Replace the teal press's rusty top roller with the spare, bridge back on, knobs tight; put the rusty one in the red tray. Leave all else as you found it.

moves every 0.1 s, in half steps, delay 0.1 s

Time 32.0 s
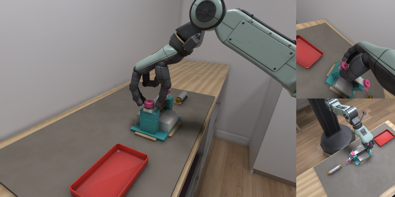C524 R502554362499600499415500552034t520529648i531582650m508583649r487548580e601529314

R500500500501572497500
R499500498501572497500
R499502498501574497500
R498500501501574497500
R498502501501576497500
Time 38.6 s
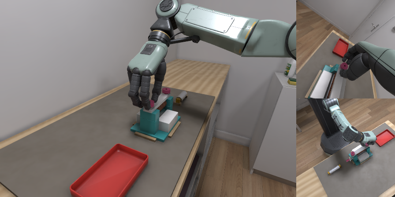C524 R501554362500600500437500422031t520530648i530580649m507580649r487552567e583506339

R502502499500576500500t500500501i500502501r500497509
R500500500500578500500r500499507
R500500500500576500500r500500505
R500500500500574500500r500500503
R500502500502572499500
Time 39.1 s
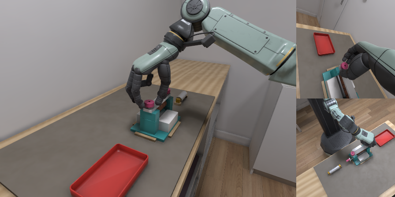C524 R502554362500600500401500484033t520530649i530582650m508582649r487549579e597523327

R499502498502570499500
R499500498502570499500
R498500501502570499500
R498502501502570499500
R500502500502570499500
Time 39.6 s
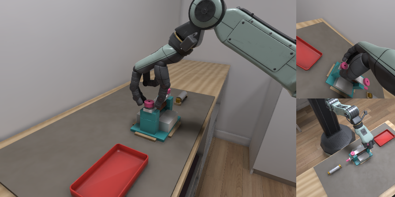C524 R502554362500600500417500556033t520530649i530582650m508582649r487548579e601529315

R499502498502572499500
R497502499501572497500
R498502501501574497500
R498500501501574497500
R500500500499576498500
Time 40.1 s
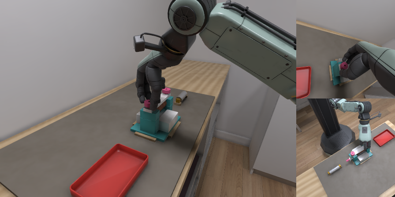C524 R501554363499600500473500596033t520530649i530582650m508582649r487548579e592525310

R499500498499580498500
R499500498500580496500
R498500501500578496500
R498498501499572498500
R500498500499558498500
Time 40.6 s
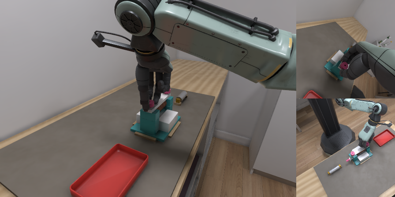C524 R501554363499600500540500592033t520530649i530582650m508582649r487548579e577514311

R502498499499540498500
R502498499499518498500
hold
hold
hold
Rt500504500i500496500m500498501
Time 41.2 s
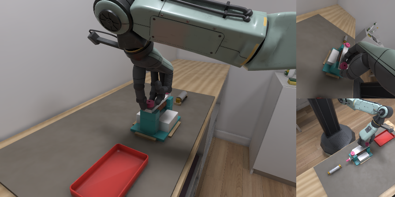C524 R502554362500600500561500579033t520530649i530582650m508582649r487548579e569505313

Rt500506500i500494500m500496501
Rt500506500i500494500m500495500
R500498500500498500500t500502499i500499499m500499499
R500498500500494500500t500506498i500498499m500499499r500500499
R500500500500486500500t501511496i499496498m500497498r500500496
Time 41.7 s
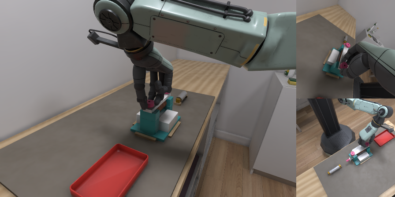C524 R501554362500600500560500580025t520534649i531577650m508578649r487548579e569505313

R500500500500468500500t501515496i499493498m500494498
R500498500501450502500r500500496
R503498501501436502500r500500497
R503498501500426500500r500500497
R501500502500422500500r500501497
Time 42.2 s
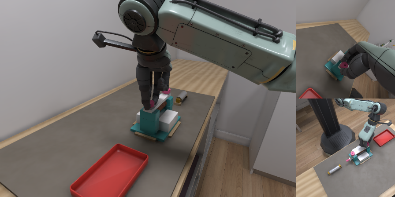C524 R501554362501600500513500599021t520536648i530577649m508576649r487549573e582518310

R501500502501420502500r500501497
R501498502501422502500
R500498500501424502500r500501497
R501500502499426503500
R501498502498428501500
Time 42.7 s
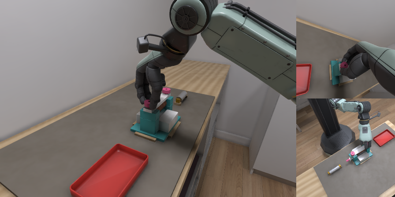C524 R502554362501600501442500581021t520536648i530577649m508576649r487550569e598528311

R498498501498430501500r500502499
R498500501498430501500
R498498501499430503500
R498498501498430501500
R498500501498428501500
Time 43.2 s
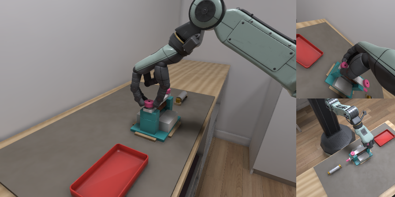C524 R502554363500600501404500527021t520536648i530577649m508576649r487552568e601528319

R497500499498428501500
R499498498498428501500
R497498499497426499500
R497500499497422499500
R499498498498422501500
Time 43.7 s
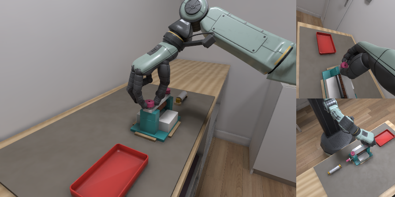C524 R502554363500600501410500456021t520536648i530576649m508576649r487552568e594519331

R499498498498424501500
R499500498499430498500
R499498498499442498500
R499498498499454498500
R500498496500474500500
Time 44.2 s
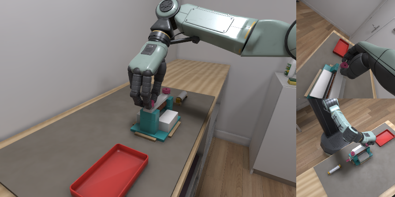C524 R501554363500600500451500413021t520536648i530576649m508576649r487552568e581503341

hold
hold
R498500496499502498500t500509498i500496499m500497499
R499500498499504498500t500503500i500499500m500499500
R501498497500514500500t500499500i500501500m500501500
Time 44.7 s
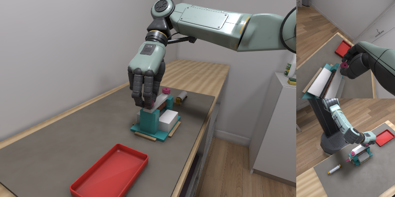C524 R501554363499600500454500411022t520535648i531576649m508576649r487552568e580502341

R501500497500530500500
R499500498499548498500i500501500m500501500
R502500499499562498500t501500500i500502500m500502500
R502502499500572500500t501498499i500504500m500504500
R501502497502578499500i500503500m500503500
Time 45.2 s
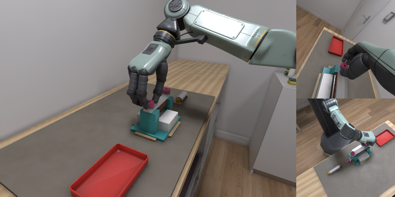C524 R501554363500600500417500444028t520532649i531579649m508579649r487552568e591516334

R499500498502580499500i500501500
R500500500500578500500t500499500i500501500m500501500r500498505
R500502500501576502500t500499501m500502501r500499506
R500502500503574501500i500502501r500499506
R500500500502572499500r500499506
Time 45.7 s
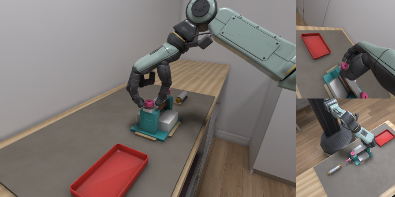C524 R501554362500600500401500515033t520530649i531582650m508582650r487551574e601527321

R500500500502570499500i500501500r500498505
R500502500502570499500r500498504
R500502500502570499500
R500500500502572499500
R500500500501572497500r500500501
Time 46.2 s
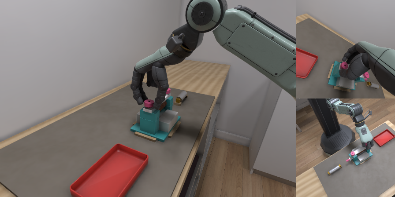C524 R502554362499600500433500574034t520530649i531583650m508582650r487548579e599529312

R499500498501574497500
R497500499501576497500
R498500501501578497500
R500500500502576499500
R500500500501570497500
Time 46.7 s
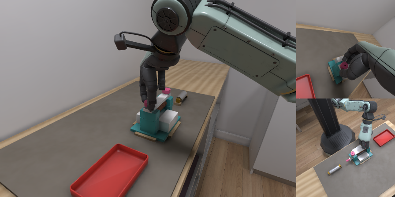C524 R501554362499600500492500600034t520530649i531583650m508582650r487548580e589523310

R500498500501550497500
R500496500501522497500
hold
hold
Rt500501500i500501500
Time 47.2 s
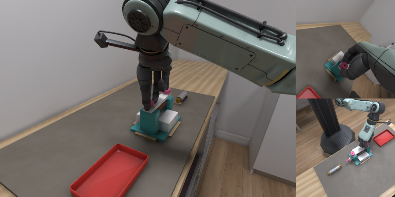C524 R502554362500600500522500598034t520530649i531583650m508582650r487548580e580517310

Rt500504500i500497500m500496500
Rt500505500i500496500m500495500
Rt500505500m500495500
R500500500500498500500t500501500i500496500m500496500
R500500500500494500500t500499500i500496500
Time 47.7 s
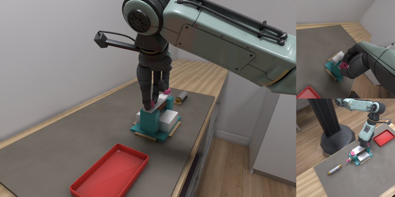C524 R501554362501600500521500598025t520534649i531579650m508577650r487548580e580517310

R501500502500486500500t500505499i500499500m500498499r500500499
R500500500498468501500t500511497i499498499m500496498r500500496
R500500500498450501500t501515496i499497499m500495498
R500500500501436502500i499496499r500500496
R501500502501426502500t500514496i499495498m500494497r500500497
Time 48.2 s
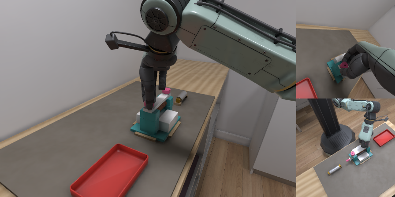C524 R501554362501600500484500599022t521536648i530577650m508576650r487548576e589523310

R501500502500424500500t500514496i499494498m500493497r500500497
R500500500500426500500r500500497
R500498500499428503500r500501497
R500498500499430503500
R498500501498430501500t499514496r500501497
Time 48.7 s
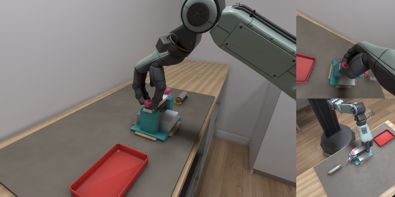C524 R502554362500600500428500569021t521536648i530577649m508576649r487549571e599529312

R498500501500430500500
R500498500501432502500
R500498500498432501500i500495499r500501498
R497500499498428501500
R497500499498428501500
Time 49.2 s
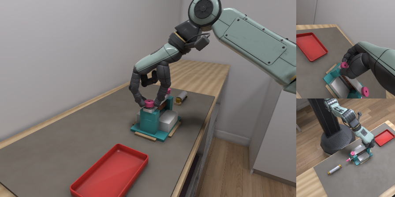C524 R502554363500600501400500502021t520536648i531576649m508576649r487550568e600526323

R499498498500426500500
R499500498499422498500
R499500498497422499500
R499500498498426501500
R499498498500436500500
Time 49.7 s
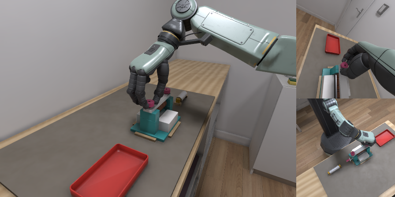C524 R501554363500600500420500440021t520536648i531576649m508576649r487551567e591517333

R499498498499448498500
R500500496499468498500
R500498496500488500500
hold
hold
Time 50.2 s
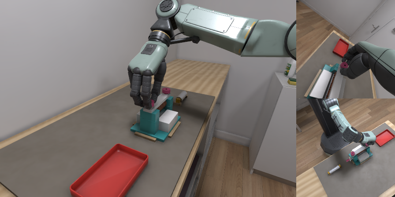C524 R501554363499600500444500417021t520536648i531576649m508576649r487551567e583506340

Rt499510498i499497499m500496499r500501500
R501500497499504498500t500502500i500499500m500499500r500501500
R501500497499514498500t500499500i500501500m500501500r500499500
R501500497500528500500r500499500
R501500497502548499500i500502500m500501500
R502500499502566499500t501500500m500501500
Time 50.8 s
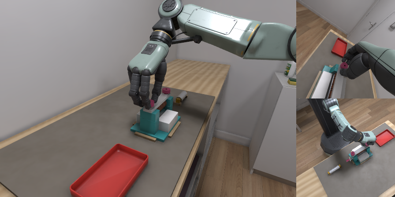C524 R501554362500600500432500427025t519533649i531577649m508577649r487550567e588512336

R500502500500574500500t501498499i500504500m500504499
R499502498500578500500i500502500
R499500498500576500500t500498500m500502500
R500500500501574502500i500501500m500502501r500499505
R500502500502574499500r500498507
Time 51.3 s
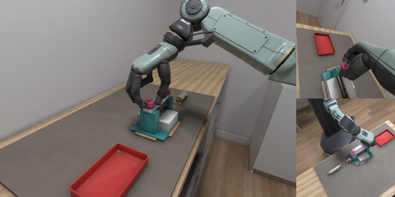C524 R501554362500600499401500483031t520531648i531580649m508581649r487550567e597524326

R502502499502572499500t499499500i500502500r500498508
R500500500502572499500r500499507
R500500500502572499500r500500505
R499500498502570499500
R499502498502570499500
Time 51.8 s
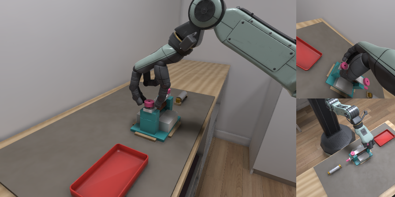C524 R501554363500600499414500551034t519530648i531582649m508582650r487548578e601529316

R500502500502572499500r500500501
R500500500501572497500
R500500500501574497500
R497500499501574497500
R497500499501570497500
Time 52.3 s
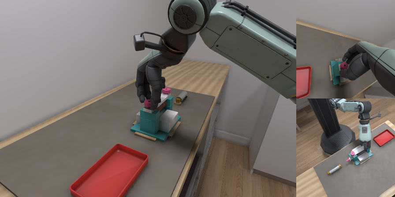C524 R502554362499600500474500597034t519530648i531582649m508582650r487548580e590524310

R500500500501562497500
R502500499499538498500
R500498500
hold
hold
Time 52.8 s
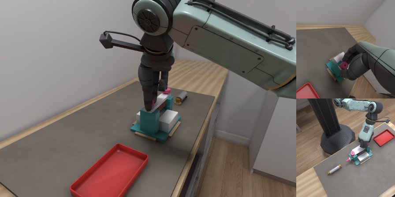C524 R501554362500600500511500599034t519530648i531582649m508582650r487548580e583519310

Rt500501500m500499500
Rt500504500i500497500m500495500
hold
R500498500500498500500t500504500i500497500m500495500
R502498499500494500500t500504500i500497500m500497500
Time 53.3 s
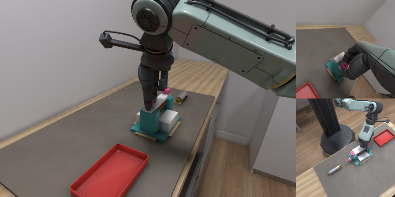C524 R501554362500600500510500599028t519533648i531580649m508578650r487548580e583519310

R502500499500486500500i500497500m500499500
R500500500500468500500t500498500i500497501
R500500500500450500500t500502499i500501500m500498499
R501500502500436500500t501509498i499498499m500495498r500501497
R500500500501428502500t501515496i499495498m500493497r500500496
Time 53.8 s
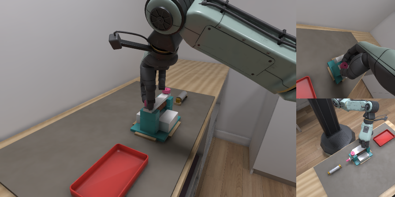C524 R501554362501600500480500598024t520534648i531578650m508577650r487548580e591525310

R500500500501426502500t501515496m500493497
R500500500501428502500r500500497
R500500500498430501500i499495499m500492498r500500497
R498498501498430501500r500500497
R498500501498430501500t500513497r500501497
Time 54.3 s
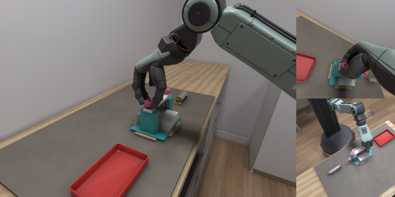C524 R502554362501600500421500562022t520536648i530577650m508576650r487549574e600529315

R500500500501428502500r500501497
R499500498500428500500
R499500498498428501500t500514496r500501497
R499500498498428501500
R500500500498428501500
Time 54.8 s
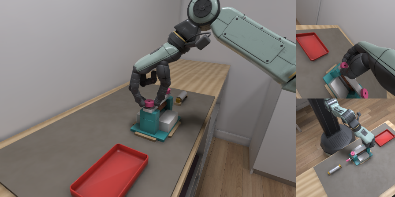C524 R501554362500600501400500504022t519535648i530577650m508576650r487550570e600526322

R500500500498432501500r500501498
R500498500500446500500
R499496498500470500500
R499494498
hold
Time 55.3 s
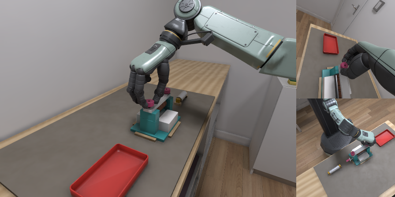C524 R501553363499600500413500452022t519535648i530576650m508576650r487551567e593518332

hold
hold
R498488501
R493480505499504498500
R478486515500516500500
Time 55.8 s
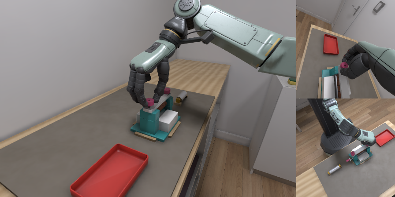C524 R501552363500600500412500452021t519536648i530577650m508576650r487551567e592518332

R463500526500530500500
R454514531500550500500
R451526535500566500500
R454534531502572499500
R458538530503572501500
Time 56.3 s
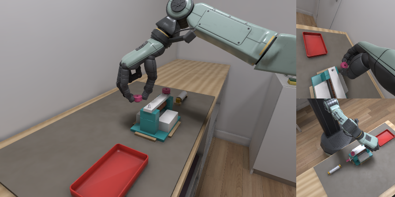C524 R490554371501600499400501494021t519536648i530577650m508576650r487551567e589516330

R461540527503570503500
R466540522503564501500
R470540521503560501500
R475542519503558501500
R478544515503556501500
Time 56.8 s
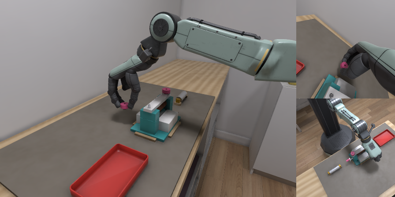C524 R480565377501600499416501554021t519536648i530577650m508576650r487551567e583514325

R483546511503546501500t502513496m499492496
R489550509503534501500
R491542506503520501500
R496530502
R500516500
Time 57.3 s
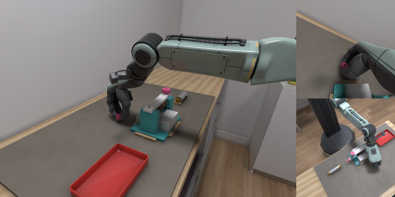C524 R477577380500600499437501578021t520536648i530577650m508575649r487551567e577510324

hold
hold
Rt500509498i500497499m500495498
Rt500502500i500499500m500499500
Rt500499500i500501500m500501500
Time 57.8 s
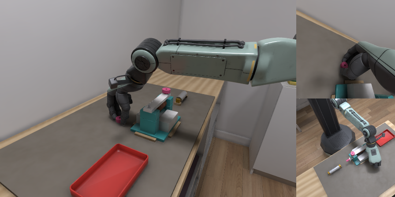C524 R477579380500600500437500578022t520536648i530577650m508575649r487551567e577509324

R503498501
R502488499t500500499i500501500m500501500
R503472501500502500500t500499500i500501500
R515454505501514502500t500496500i500504500m500504500
R532440509502528506500t500491500i500507500m500510499r500498505
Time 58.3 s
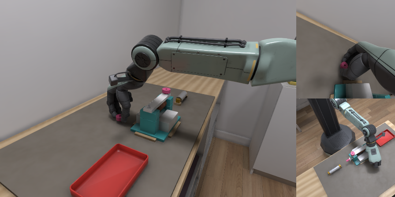C524 R477574380499600500439499579026t520533648i531579650m508577650r487551567e579512323

R547438509506548515500t500489500i500510500m500512500r500497507
R554442511510564524500t500489500i500511500m500512500r500497508
R560446510508572529500r500499507
R564448513504576531500r500500505
R565450517496576523500r500501503
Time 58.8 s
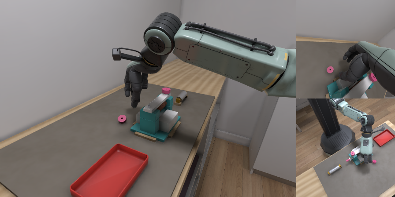C524 R489559383483598509483488598053t520520648i531592650m508592650r487548576e587520317

R564454519488576513500
R565460521483574505500r500500501
R565466521480570497500
R560476519483564496500
R552490518486554497500
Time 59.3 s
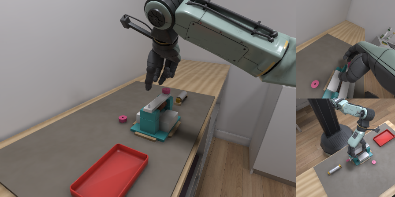C524 R509547389480597513557501582055t520519648i531593650m508593650r487548579e582515321

R539500510491540499500
R525506507496526500500
R512504504498512501500
hold
R500500500
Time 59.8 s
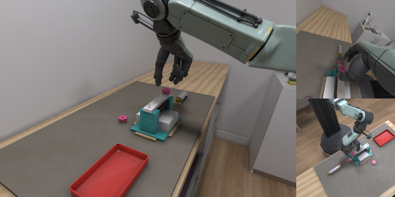C524 R517547391483598512577505564055t520519648i531593650m508593650r487548579e580512325

hold
R500502500499500498500i500499500m500499500
R498508501495500493500t500504500i500496500m500496500
R498518501491500489500t500508500i500492500m500493500
R496526502489500483500t500510500i500490500m500490500
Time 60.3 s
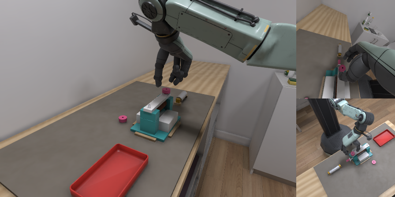C524 R517549391488599509577504564048t520522648i531589650m508589650r487548579e578510326

R496530502486500482500t500510500i500489500m500489500
R497524503488500486500t500509500i500489500m500489500
R499516503492500490500t500508500i500495500m500496500
R500506500496500495500t500507500i500495500m500496500
Rt500502499i500498499m500498499
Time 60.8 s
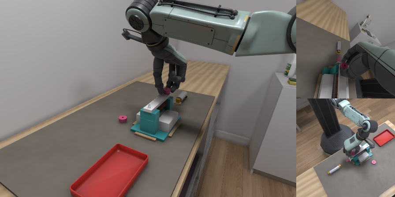C524 R516554391500600500577500564024t520534649i531577650m508578650r487548579e572502330

Rt501509497i499493498m500493498r500500497
R502502499500498500500t501518494i498490497m500490496r500500496
R500500500500494500500
R500500500500488500500t501520494i499489497m500490496r500500497
R500500500500472500500r500500497
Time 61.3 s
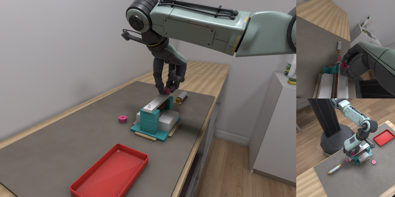C524 R517555391500600500574500567021t520535648i530575650m508575649r487548575e573503329

R500500500500454500500r500500497
R500500500500438500500r500501497
R500500500501428502500i498490497r500501497
R500500500501424502500
R500500500500422500500r500501497
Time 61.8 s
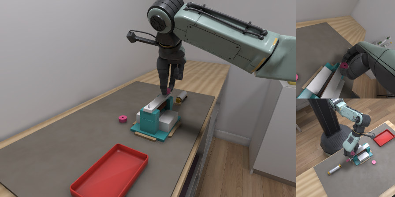C524 R517555391500600500523500597021t520535648i531574650m508575649r487549570e588519323

R500500500500422500500
R500500500501422502500
R500500500501424502500t502520494r500502499
R500500500501428502500
R500500500500430500500
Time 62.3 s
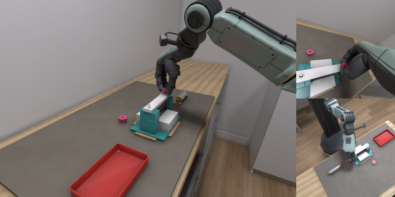C524 R517555391500600500457500590021t520535648i531574650m508575649r487551568e600527321

R500500500500430500500
R500500500498430501500
R500500500498432501500
R500500500498432501500
R500500500498430501500
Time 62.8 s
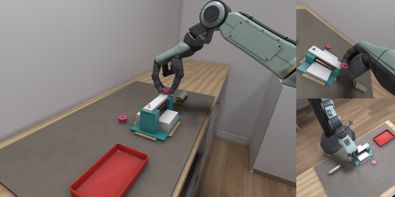C524 R517555391500600500408500538020t521535648i531574650m508574649r487552568e606527329

R500500500500428500500
R500500500500426500500
R500500500498426501500
R500500500498424501500
R500500500500424500500
